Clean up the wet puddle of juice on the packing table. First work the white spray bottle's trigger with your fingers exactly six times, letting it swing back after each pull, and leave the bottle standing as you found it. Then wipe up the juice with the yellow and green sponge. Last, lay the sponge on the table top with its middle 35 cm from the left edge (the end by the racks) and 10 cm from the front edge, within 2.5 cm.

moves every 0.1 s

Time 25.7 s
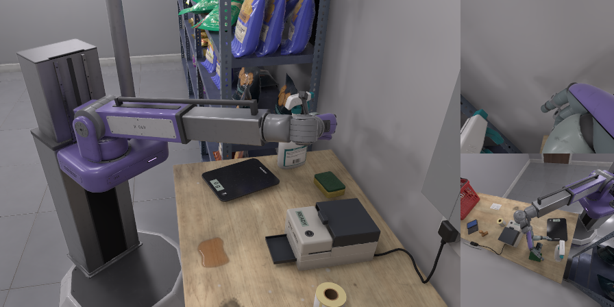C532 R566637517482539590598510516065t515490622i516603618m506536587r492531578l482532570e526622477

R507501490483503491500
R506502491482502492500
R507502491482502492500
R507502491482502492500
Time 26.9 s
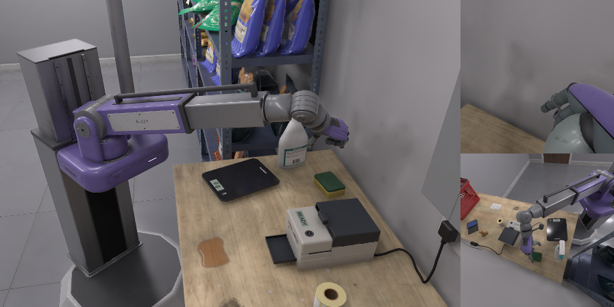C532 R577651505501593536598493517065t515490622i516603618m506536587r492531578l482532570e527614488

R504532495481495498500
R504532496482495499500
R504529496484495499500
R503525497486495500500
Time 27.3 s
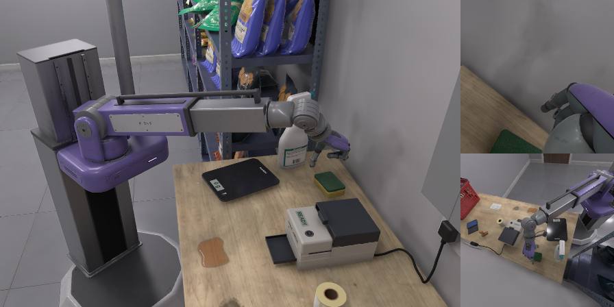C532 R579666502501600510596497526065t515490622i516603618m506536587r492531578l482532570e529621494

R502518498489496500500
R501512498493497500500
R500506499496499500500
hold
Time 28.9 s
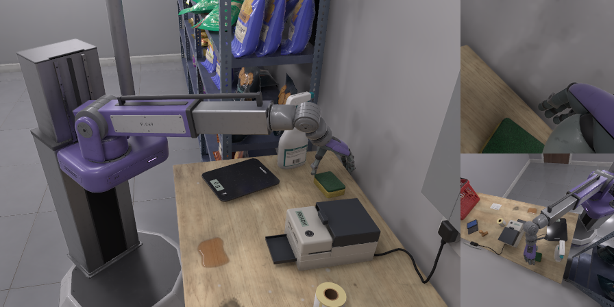C532 R580671501500600500596500530093t515490622i521603619m504605623r488604620l472598600e531625497

R498510499
R498518498l500503498
R498522498
R499521499l500502499
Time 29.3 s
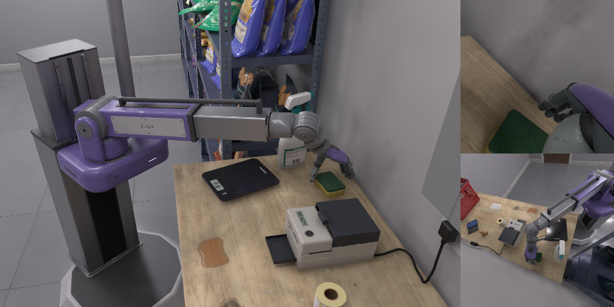C532 R580679500500600500596500530093t515490622i521603619m504605623r488606620l472601598e531630497

R499519500
R499514500
R498507500
hold
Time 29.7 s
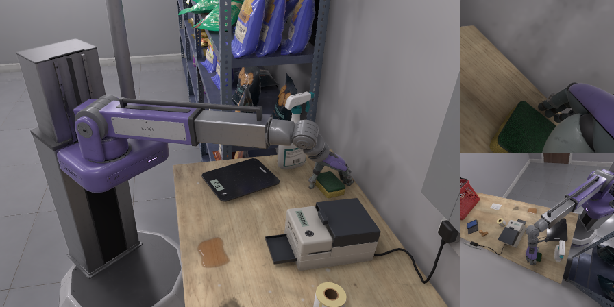C532 R580684500500600500596500530093t515490622i521603619m504605623r488606620l472602598e531636497

hold
Rt500501500r500499500l500499500
Rt500504500i500496501m500496500r500496500l500497502
Rt500507500i500493502m500493500r500493500l500495503
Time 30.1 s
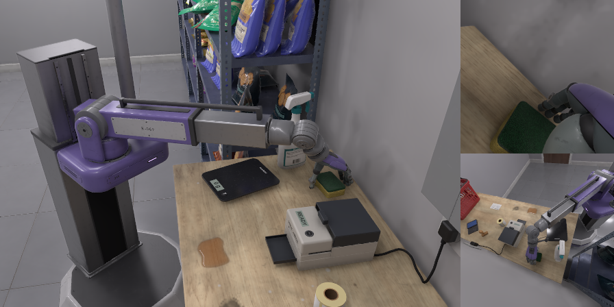C532 R580684500500600500596500530093t515493622i521601620m504603623r488603620l472600599e530636497

Rt500510500i500491503m500490500r500491500l500493504
Rt500511500m500489500r500490499l500493503
Rt500511500i500494502m500489500r500490499l500493503
Rt500511500i500492502m500489500r500490500l501492503
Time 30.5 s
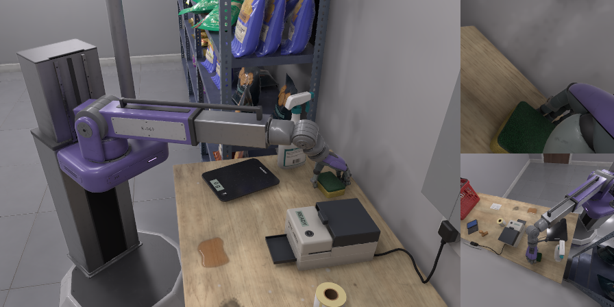C532 R580684500500600500596500530070t515506622i521592622m504589623r488590619l472591604e530636497

Rt500508500i500490501m500496500r500495500
Ri500495501m500495500r500495500l500498501
Rt499499500i500496500l500497501
Rt499500500i500497500
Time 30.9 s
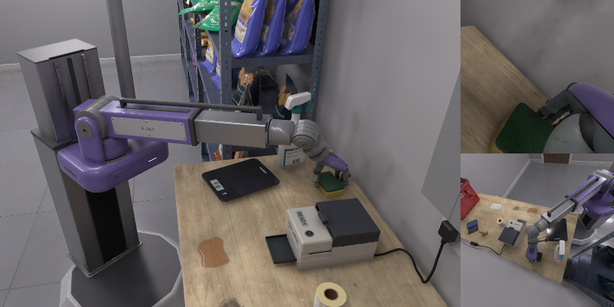C532 R580684500500600500596500530060t515509622i521585623m504584623r488584619l472586605e530636497

Rt500502500
Ri500499500m500498499r500497500l500498501
Rt501520497i500491500m500493499r500494500l500495501
Rt500502500i500499500m500499500r500499500l500501500
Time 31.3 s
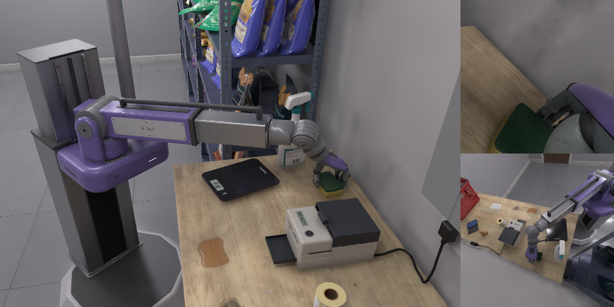C532 R580684500500600500596500530055t515512622i521582623m504582623r488582619l472583606e530636497

Rt500508499i500497500m500498500r500499500l500499500
Rt501517497i500492500m500495500r500496500l500497501
Rt501520496i500490500m500494499
Rt500512498i500493500r500495500l500496501
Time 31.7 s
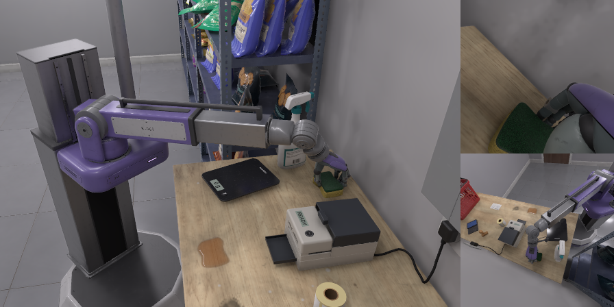C532 R580684500500600500596500530044t516520621i521579623m504579623r488580619l472580607e530636497

Rt500505499i500497500m500498500r500495500
Rt499501500i500499500
Rt499499500i500500499m500499500l500499500
R499491500i500499500r500496500l500498500
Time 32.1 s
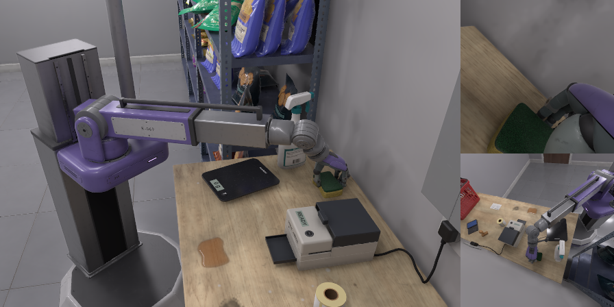C532 R580684500500600500596500530048t516516622i521580623m504579623r488577620l472577607e530636497

R499481499r500496500l500498500
R492472497500501500500m500498500r500496500l500498500
R482467493t500503500
R468473488500502500500
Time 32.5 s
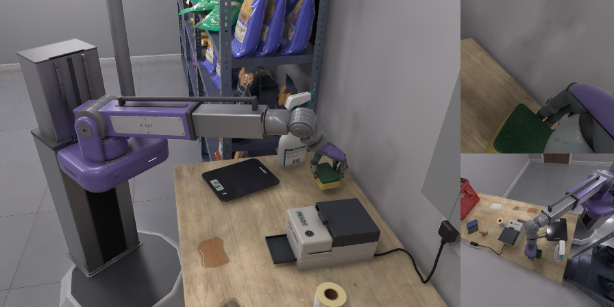C532 R575673498500600500596500528050t516514622i521580623m504578623r487576620l472575607e528628496

R456485483500503499500m500499500
R448495482500503500500
R446498480500503500500i500499500
R448499480500503500500
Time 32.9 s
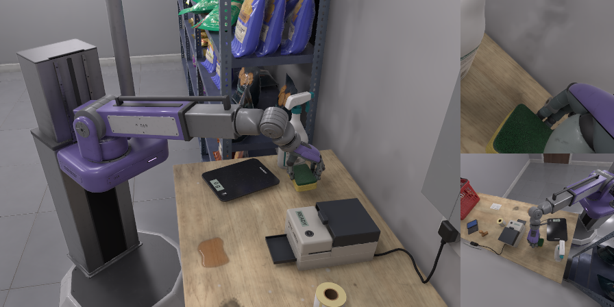C532 R557671492501600500597499525051t516513622i521580623m504578623r487575620l472575607e508625492

R447499479500503501500
R448499478500503501500
R450500476500503501500
R451501472500503501500
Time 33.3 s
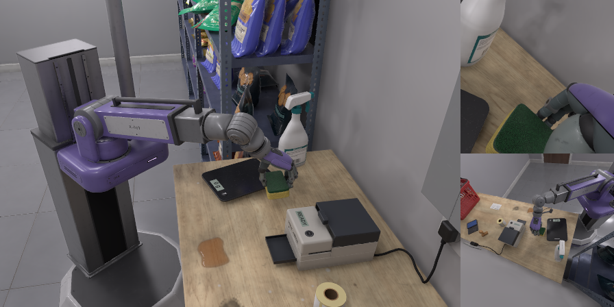C532 R534671482500600500598499520051t516513622i521580623m504578623r487575620l472575607e488626487

R454501468500503501500
R457503465500504501500
R460504462499504500500t499504500
R463505457499503500500
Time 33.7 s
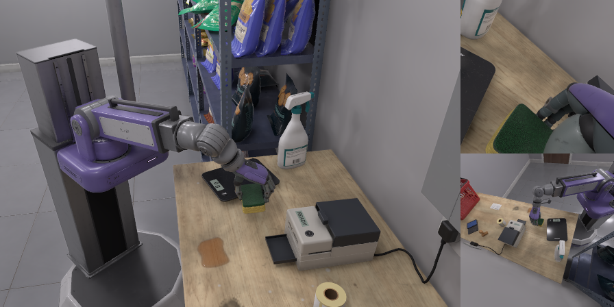C532 R516673468501600500599499515051t516513623i521580623m504578623r487575620l472575607e472627478

R467506455500503501500
R471507455500503501500
R473507457499504501500t499505499
R477508464
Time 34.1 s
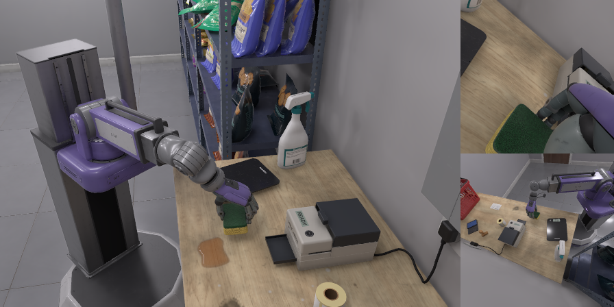C532 R504676450500600500600500510051t516513623i521580623m504578623r487575620l472575607e462629464

R482510471500502500500
R487514479500501500500
R490517484
R492517489
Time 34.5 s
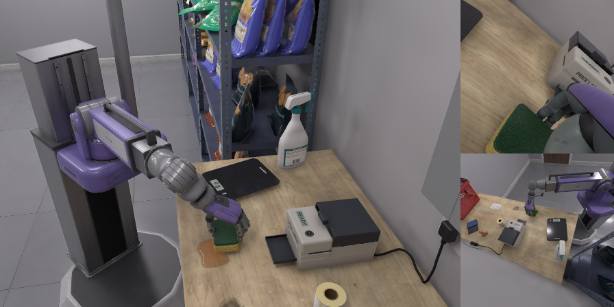C532 R499682442500600501600500509051t516513622i521580623m504578623r487575620l472575607e457634456

R494514492
R496509495
hold
hold
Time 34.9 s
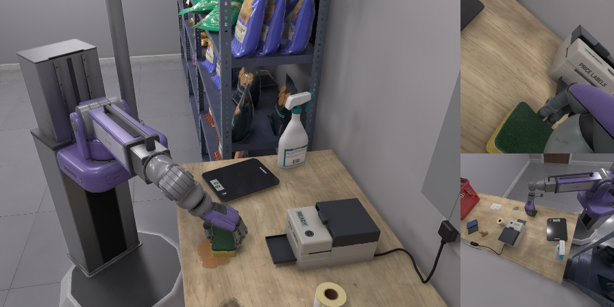C532 R498685440500600500600500509050t516514622i521581623m504578623r487575620l472575607e456637454

R489501499
R479501498
R471501497
R470501495
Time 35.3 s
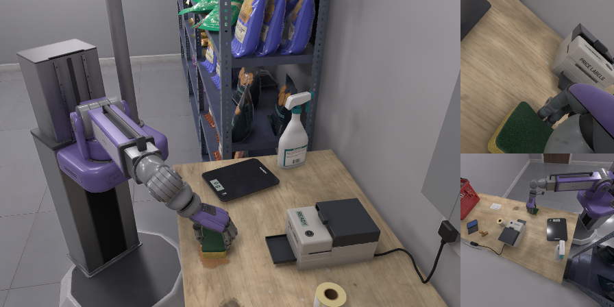C532 R491685440501600500600499509050t516514622i521581623m504578623r487575620l472575607e450638455

R475501488
R483500480
R496500475
R507501475
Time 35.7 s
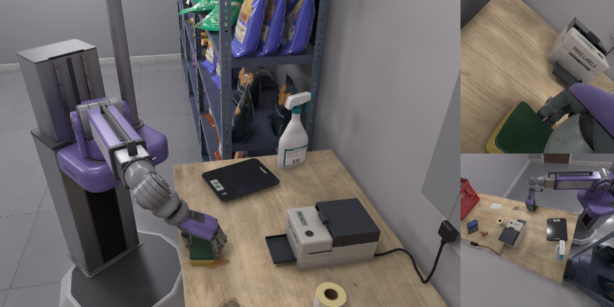C532 R485685432500600500600500509050t516514622i521581623m504578623r487575620l472575607e445638449

R519501484
R526500495
R529500504
R527500510
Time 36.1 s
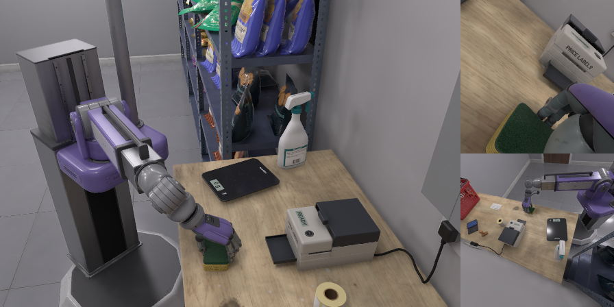C532 R495685430500600500600500509050t516514622i521580623m504578623r487575620l472575607e453637445

R517501519
R506500527
R498499531
R495498530500499500500
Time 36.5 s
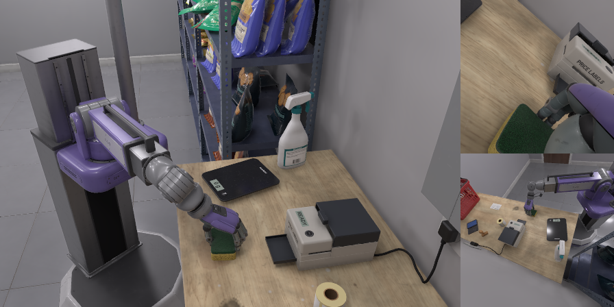C532 R498685438500600500600500509050t515514622i521580623m504578623r487575620l472575607e456637453

R492496527500497500500
R489493525500495500500
R488492523501495500500
R488491522501495500500
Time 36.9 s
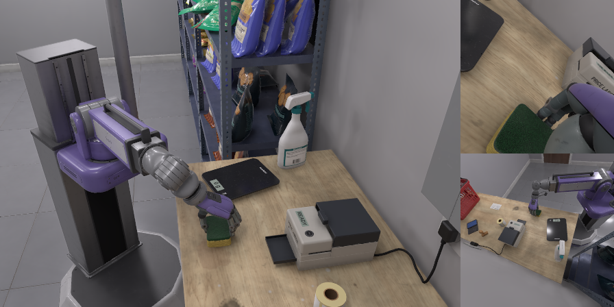C532 R493683450500600500599500515050t516514622i521580623m504578623r487575620l472575607e453636462

R490493519500496500500
R492494515500497500500
R495496508
R497498503501499500500
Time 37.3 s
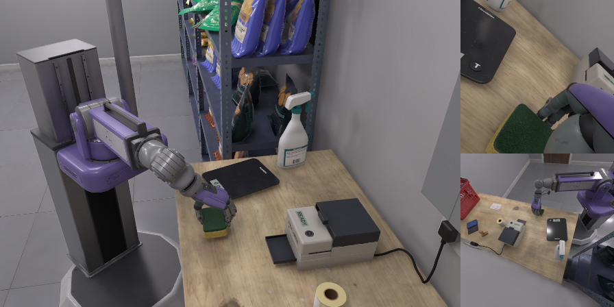C532 R491681455500600500598500518050t516514622i521580623m504578623r487575620l472575607e450634467

hold
hold
hold
hold
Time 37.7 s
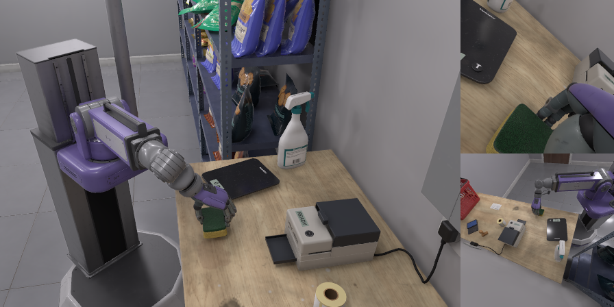C532 R491681455500600500598500519050t516514622i521580623m504578623r487575620l472575607e450634466

R500500500
hold
hold
R500499500
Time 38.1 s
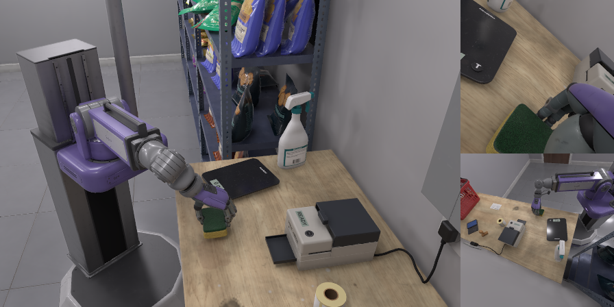C532 R491681455500600500598500519050t516514622i521580623m504578623r487575620l472575607e450634466

hold
hold
R499503500
R499507500
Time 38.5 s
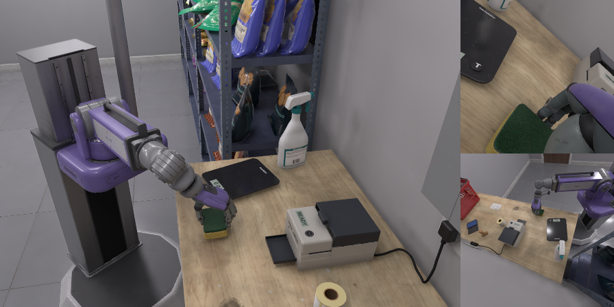C532 R491681455500600500598500519050t516514622i521580623m504578623r487575620l472575607e450635466

R499508500
R499506500
R499503500
hold
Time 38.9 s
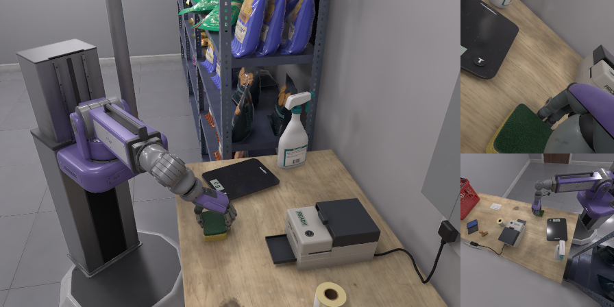C532 R491684455500600500598500519050t516514622i521580623m504578623r487575620l472575607e450637466

R500500500
hold
hold
hold
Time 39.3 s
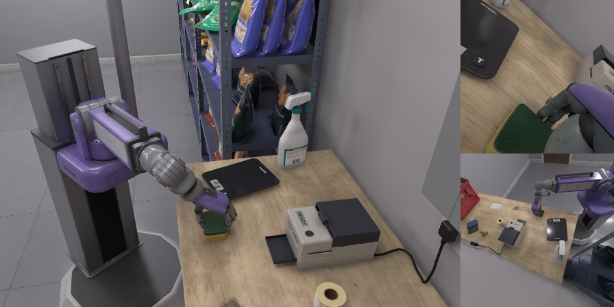C532 R491684455500600500598500519050t516514622i521580623m504578623r487575620l472575607e450637466

Rt499501500i500501500m500501500r500501500l500502500
Rt499494501i500508500m500509501r500510501l500510498
Rt499486500i500515498m500517500r500520500l501515496
Rt500485499i500515497m500518499l500517495
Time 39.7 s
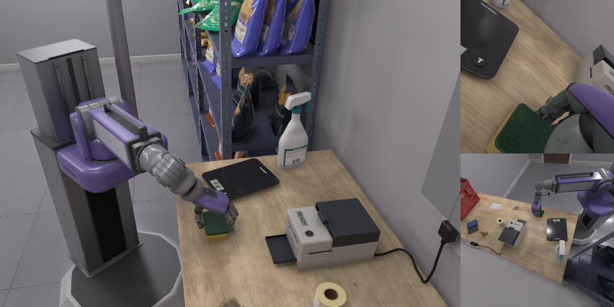C532 R491684455500600500598500519072t515504623i521591622m504590624r487590621l473587605e450637466

Rt500488499r500514499l500514495
Rt500495499
hold
hold
